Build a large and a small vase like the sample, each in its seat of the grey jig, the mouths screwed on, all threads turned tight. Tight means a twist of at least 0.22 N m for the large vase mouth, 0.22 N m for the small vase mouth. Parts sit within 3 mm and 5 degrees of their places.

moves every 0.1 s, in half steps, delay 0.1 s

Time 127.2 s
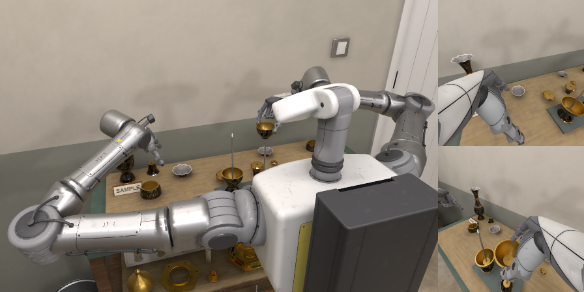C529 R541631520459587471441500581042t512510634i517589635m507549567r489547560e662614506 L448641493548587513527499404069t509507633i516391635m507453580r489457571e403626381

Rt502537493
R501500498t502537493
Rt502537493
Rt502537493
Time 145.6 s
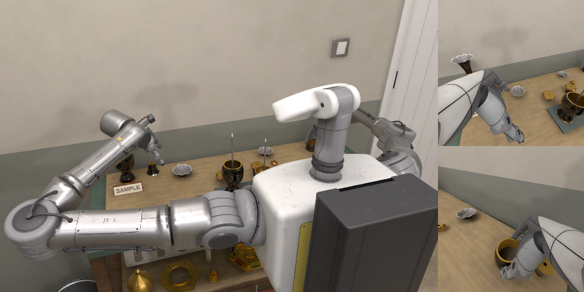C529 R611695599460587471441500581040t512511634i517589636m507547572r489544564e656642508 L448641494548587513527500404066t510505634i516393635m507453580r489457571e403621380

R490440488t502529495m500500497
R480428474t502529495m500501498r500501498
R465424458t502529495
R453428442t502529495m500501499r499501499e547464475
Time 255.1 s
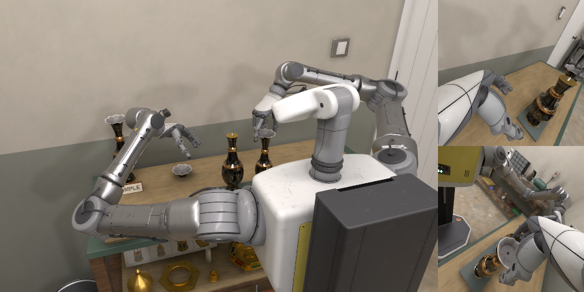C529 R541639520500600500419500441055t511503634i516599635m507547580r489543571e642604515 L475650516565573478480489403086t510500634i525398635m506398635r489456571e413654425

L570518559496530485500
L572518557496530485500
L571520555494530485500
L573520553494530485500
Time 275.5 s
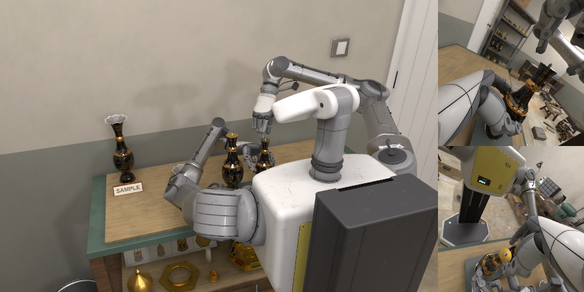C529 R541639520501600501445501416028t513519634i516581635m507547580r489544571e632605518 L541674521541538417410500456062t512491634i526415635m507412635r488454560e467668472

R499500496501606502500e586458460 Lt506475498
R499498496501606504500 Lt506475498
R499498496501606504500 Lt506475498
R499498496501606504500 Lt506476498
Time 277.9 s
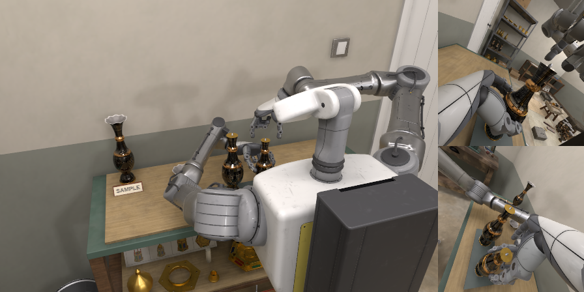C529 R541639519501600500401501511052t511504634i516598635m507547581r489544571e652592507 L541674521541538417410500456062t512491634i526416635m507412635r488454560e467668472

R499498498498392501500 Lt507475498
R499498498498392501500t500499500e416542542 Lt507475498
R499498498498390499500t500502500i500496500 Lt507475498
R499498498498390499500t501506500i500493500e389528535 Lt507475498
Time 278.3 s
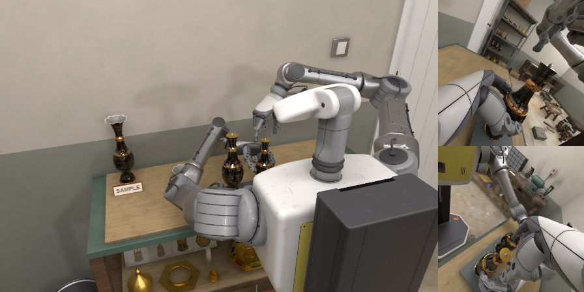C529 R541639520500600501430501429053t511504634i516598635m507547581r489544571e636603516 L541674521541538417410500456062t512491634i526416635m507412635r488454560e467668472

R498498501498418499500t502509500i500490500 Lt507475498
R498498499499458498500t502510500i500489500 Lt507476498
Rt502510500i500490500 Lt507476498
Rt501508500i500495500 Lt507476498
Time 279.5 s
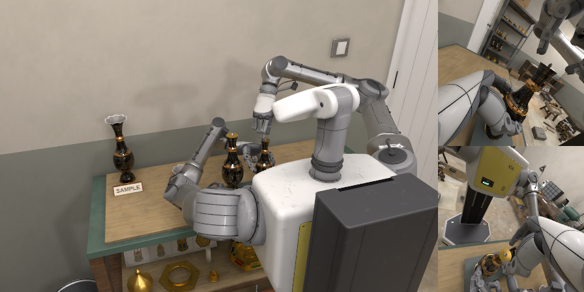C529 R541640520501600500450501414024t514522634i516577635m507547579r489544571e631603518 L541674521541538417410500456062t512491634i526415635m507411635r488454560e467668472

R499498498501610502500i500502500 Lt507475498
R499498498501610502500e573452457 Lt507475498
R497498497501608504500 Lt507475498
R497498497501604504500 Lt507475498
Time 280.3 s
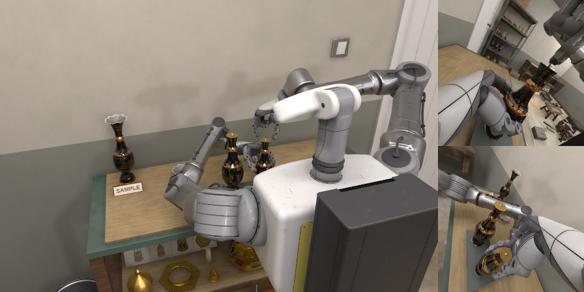C529 R541640519501600499415502553028t514520634i516582635m507547581r489544572e651587506 L541674521541538417410500456062t512491634i526416635m507412635r488454560e467668472

R496498499502610501500e412460518 Lt507475498
R498498499502608499500 Lt507475498
R498498499503586497500t500497500i500503500 Lt507475498
R498498499503546497500t499493500i500507500 Lt508475498
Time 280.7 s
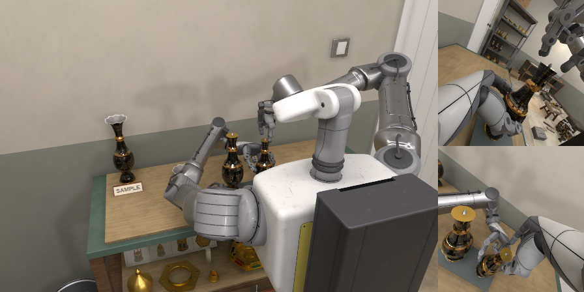C529 R540640520499600498480502598028t514520634i516582635m507547581r489544572e635580509 L541674521541538417410500456062t512491634i526416635m507411635r488454560e467668472

R500498500501518498500t499490500i500510500 Lt508476498
R502496499501508498500t498489500i500511500 Lt508476498
R501498498502480499500t498489500i500510500 Lt508475498
R499500498500436500500e563526497 Lt508475498
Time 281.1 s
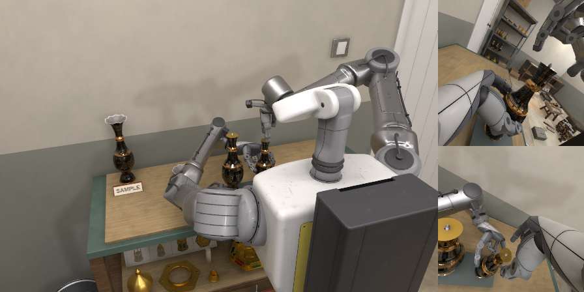C529 R540639520500600500501500600045t512509634i516594635m507547581r489544572e629578510 L541674521541538417410500456062t512491634i526415635m507411635r488454560e467668472

R501500498500404500500 Lt508476498
R503498497500392500500 Lt508476498
R503498497499390502500 Lt508475498
R504498499499390502500e569530481 Lt508475498i497513498
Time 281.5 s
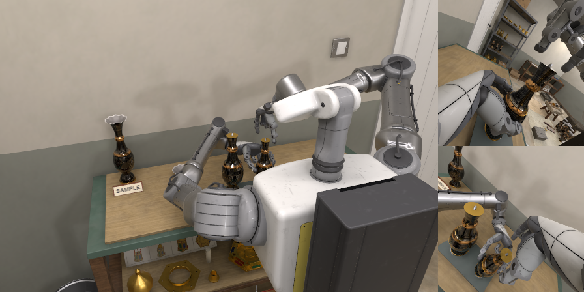C529 R540640519502600500445501583053t511503634i516598635m507547581r489544572e643584508 L541674521541538417410500456062t512491634i526416635m507412635r488454560e467668472

R502498499499392502500 Lt508475498
R500496500499396504500e518532503 Lt508475498
R500496500499396504500e492554523 Lt508475498
R500498500499394502500 Lt508476498
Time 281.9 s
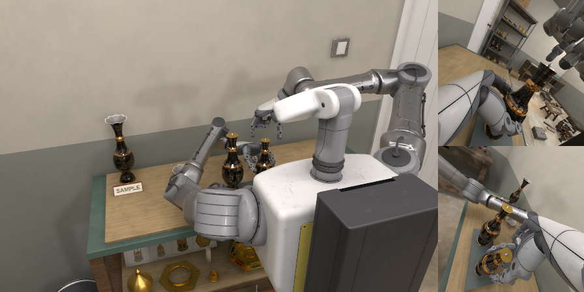C529 R541639519502600500402501518053t511503634i516598635m507547581r489544572e653589506 L541674521541538417410500456062t512491634i526415635m507411635r488454560e467668472

R500498500498392501500 Lt508475498
R499498498498390501500 Lt508475498
R499498498498390499500t500501500i500497500 Lt508475498
R500498500498390499500t501504500i500493500 Lt508475498
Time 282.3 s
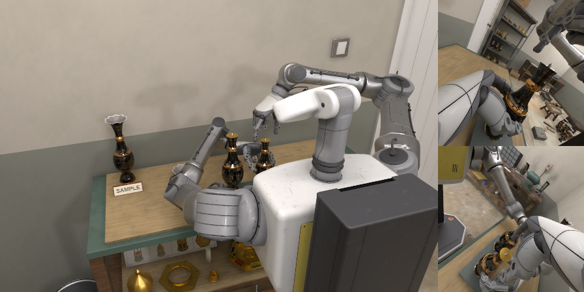C529 R541639520500600501418501442053t511503634i516598635m507547581r489544572e643601514 L541674521541538417410500456062t512491634i526415635m507412635r488454560e467668472

R498498499498410499500t501507500i500490500e407516524 Lt508475498
R498500499499450498500t502509500i500489500 Lt508475498
R499498498499482498500t502509500i500494500 Lt508476498
Rt502509500i500495500 Lt508476498
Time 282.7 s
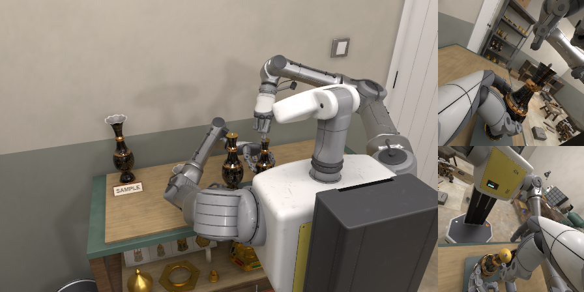C529 R541639520499600500468500405039t512511634i516586635m507547581r489544572e626605519 L541674521541538417410500456062t512491634i526415635m507411635r488454560e467668472

Rt500499500i500498500 Lt508475498
Rt499502499i500493499m500500498r500500498 Lt508475498
Rt500499500i500498500m500500499r500500499 Lt508475498
Rt501503500r499500500 Lt508476498
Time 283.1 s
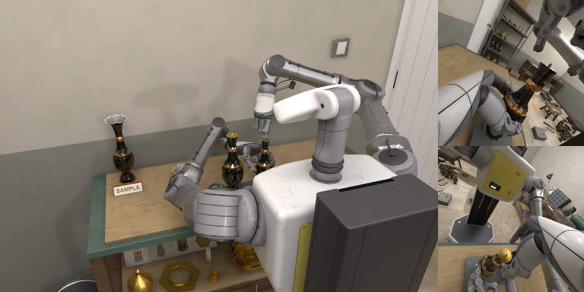C529 R541639520500600500469500405033t513515634i516581635m507547580r489544571e626605519 L541674521541538417410500456062t512491634i525415635m507411635r488454560e466668472

R499500498502512499500t501504500m500500501r500500501 Lt508476498
R499502498502552499500 Lt508476498
R501502498500588500500t500504500i500495500 Lt508476498
R503500497500604500500t500499500i499500500e593474470 Lt508476498
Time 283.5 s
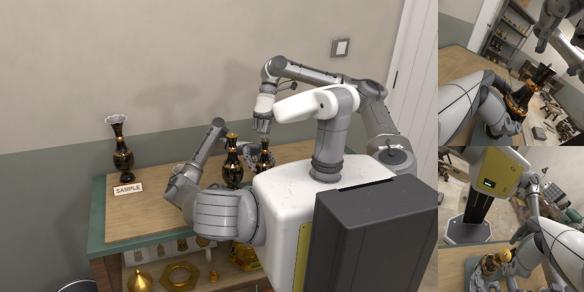C529 R541640520501600501453501412029t513519634i516582635m507547580r489544571e630605518 L541674521541538417410501456062t512491634i526415635m507411635r488454560e467668472

R499498496501606502500t500501500i500501500 Lt508475498
R497498497501606504500 Lt508475498
R497498497501606504500t500501500 Lt508475498
R499498496501604504500 Lt508476498
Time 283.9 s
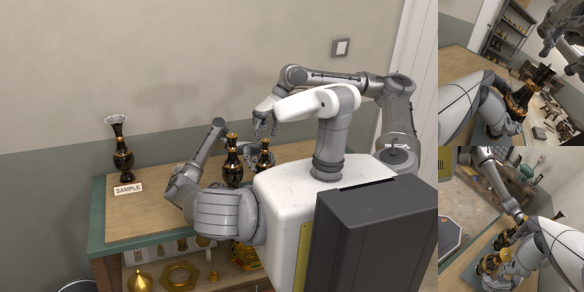C529 R541640520502600500404502470028t514520634i516582635m507547580r489544571e648597511 L541674521541538417410500456062t512491634i525415635m507411635r488454560e467668472

R497498497501602502500e517462479 Lt508476498
R497498497501602502500 Lt508476498
R495498497502604501500 Lt508475498i498513498
R496498499504606501500 Lt507476498
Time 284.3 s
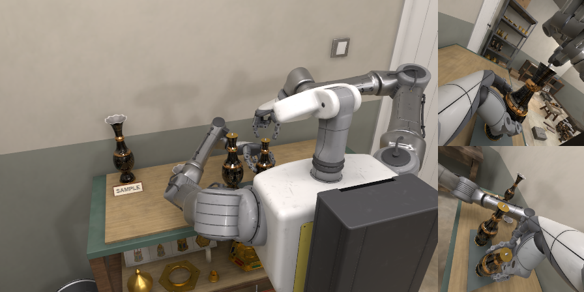C529 R541640519501600499411502545028t514520634i516582635m507547580r489544571e652589506 L541674521541538417410500456062t512491634i525415635m507411635r488454560e467668472

R496500499502606499500 Lt507475498
R496500499502606499500e405460518 Lt507475498
R498498499504596499500t500498500i500502500 Lt507475498
R498496499503560497500t499494500i500506500 Lt507475498
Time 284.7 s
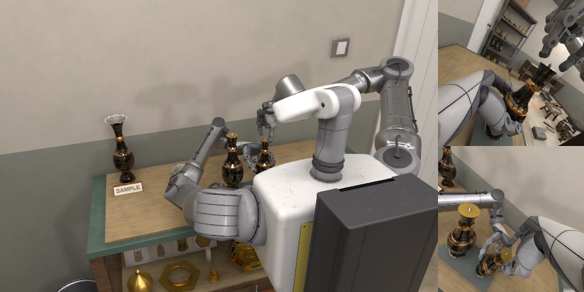C529 R540640520499600498470502595028t514520634i516582635m507547580r489544571e637583510 L541674521541538417410500456062t512491634i526415635m507412635r488454560e467668472

R499496498501526498500t499491500i500509500 Lt507476498m499512498
R502496499501510498500t498489500i500510500 Lt507476498
R502498499501496498500t498489500i500511500 Lt507476498
R499500498499454498500 Lt507475498
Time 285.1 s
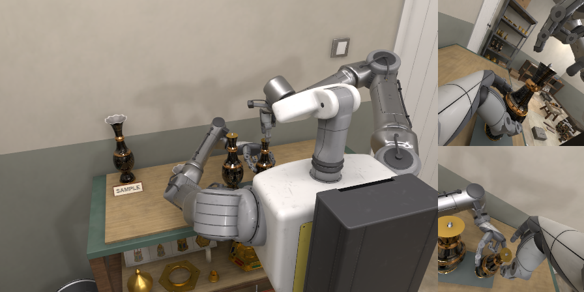C529 R540639520499600499499501600041t512511634i516591636m507547580r489544571e629579510 L541674521541538417410500456062t512491634i526415635m507412635r488454560e467668472

R499500496500414500500e583536494 Lt507476498
R503498497501396502500t500498500 Lt507476498
R503498497501392502500 Lt507476498
R504498499499390502500 Lt507475498
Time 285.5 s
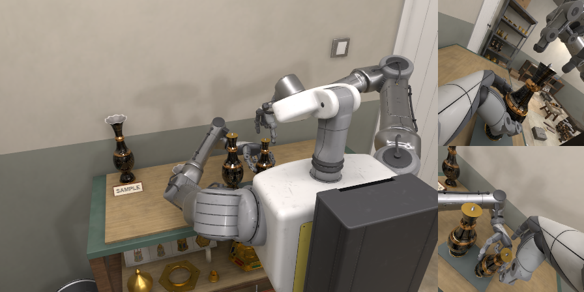C529 R540640519501600500440501580053t511504634i516598636m507547580r489544571e646587508 L541674521541538417410500456062t512491634i526415635m507412635r488454560e467668472

R502498499499390502500 Lt507475498
R502498499499394502500 Lt507476498
R500496500499396502500 Lt507476498
R500496500499396502500 Lt507476498
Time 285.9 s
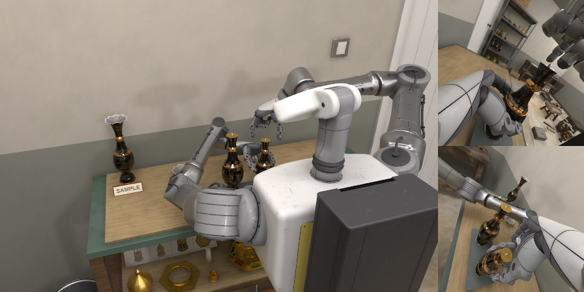C529 R541640519502600500402502522053t511503634i516598636m507547580r489544571e653591506 L541674521541538417410500456062t512491634i526415635m507411635r488454560e467668472

R500498500499394502500 Lt507476498
R500498500498392501500e425548544 Lt507476498
R498498499498390499500t500501500i500499500 Lt507476498
R497498497498390499500t501504500i500495500e396530537 Lt507475498
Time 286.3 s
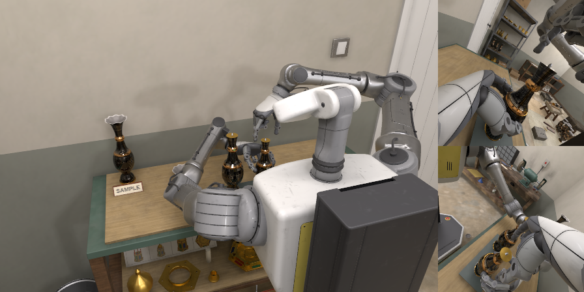C529 R541640520500600502416501446053t511503634i516598636m507547580r489544571e644599513 L541674521541538417410500456062t512491634i526415635m507412635r488454560e467668472

R498498499498398499500t501508500i500492500 Lt507476498
R498498499498434499500t502510500i500490500 Lt507476498
R499500498499472498500t502511500i500489500 Lt507476498
Rt502510500i500495500 Lt507476498
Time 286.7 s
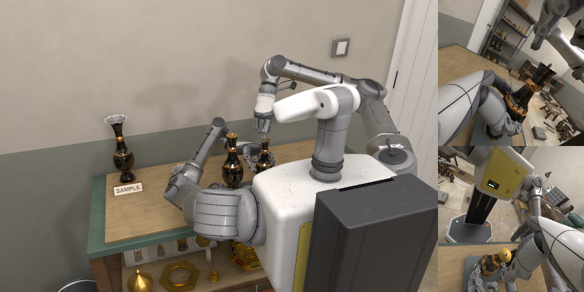C529 R541639520499600500468500405042t512510634i516590636m507547580r489544571e626605519 L541674521541538417410500456062t512491634i526415635m507411635r488454560e467668472

R501498498499498498500t500502500i500495500 Lt507476498
Rt500501500 Lt507476498
Rt500501500 Lt507476498
Lt507476498
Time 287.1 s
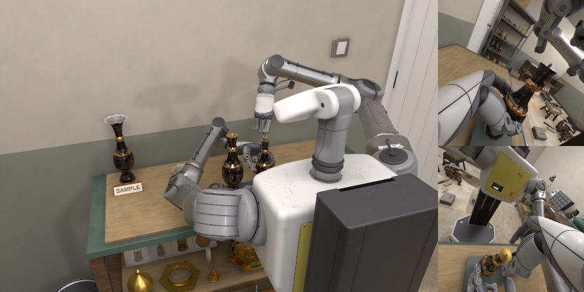C529 R541639520500600500472500404031t513517634i516583636m507547580r489544571e625605519 L541674521541538417410500456062t512491634i526415635m507411635r488454560e467668472

Rt500501500i500497500 Lt507476498
Rt500499500i500499500 L499506496t507476498
Rt499493500i500506500 L499502496t507476498
R499498498t498487500i500515500 L499500496t503488499i499507499m500506499
Rt498486500i500516500 L499500496t500501500i501500500m500501500
L499498496i500499500m500499500
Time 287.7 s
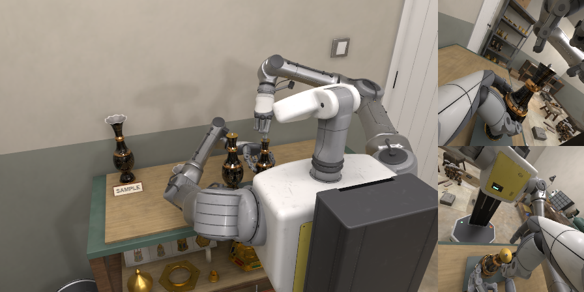C529 R541640520500600500472500404038t512513634i516588636m507547580r489544571e625605519 L541674521541538417410500456062t512492634i526415635m507411635r488454560e466668472

R499498498
Lt500500501i499499500m500499500
R499496498i500501500 Lt500501500i500499500m500499500
Lt499504500i500495500m500495500r500500501
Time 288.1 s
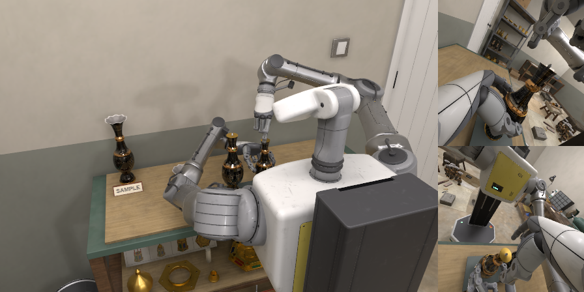C529 R541639520500600500472500404053t511503634i516598636m507547580r489544571e625605519 L541674521541538417410500456066t511494634i526413635m507410635r488454560e466668472

R499494496 Lt499506500i500487500m500491500r500502505
L499496498t499508500i500486500m500490500r500501506
Lt499504500r501501506
R501498498 Lt500501500r501501506
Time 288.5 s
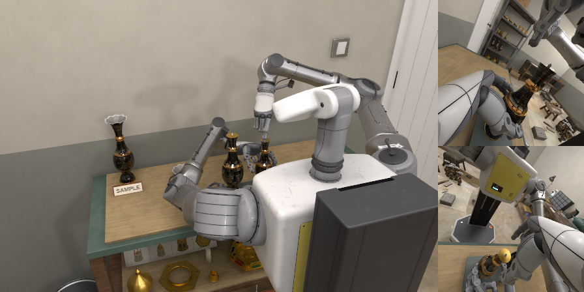C529 R541638520500600500472500404053t511503634i516599636m507547580r489544571e624604519 L540674521541538417410500456083t510500634i526402636m507401635r489455564e466668472

Lt500498500
Lr500501503
hold
hold
L499500496
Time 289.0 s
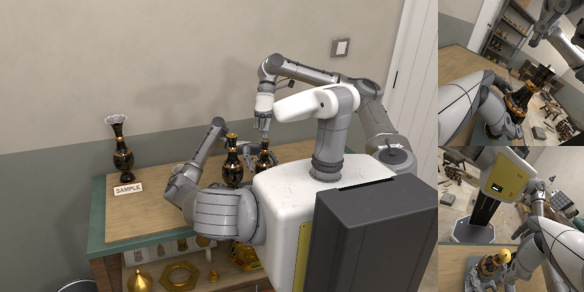C529 R541638520500600500472500404053t511503634i516599636m507547580r489544571e625604519 L540674521541538417410500456086t510500634i526398635m507398635r489457571e466668472

hold
hold
hold
R499476498 L490490515
R499454498 L480480534
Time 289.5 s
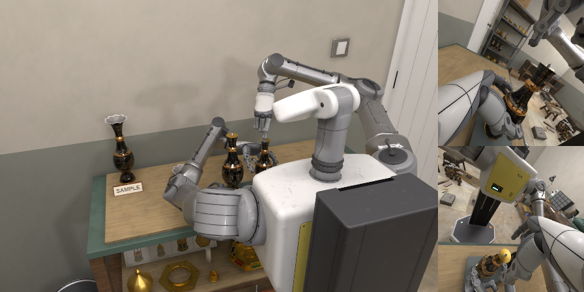C529 R541638520500600500472500404053t511503634i516599636m507547580r489544571e625604519 L540674521541538417410500456086t510500634i526398635m507398635r489457571e466668472

R499436496e488462493 L475474551
R501428496500504500500 L470472558
R504436499496516499500 L466468559504496505500
R513454501491528496500 L460468557507492511500
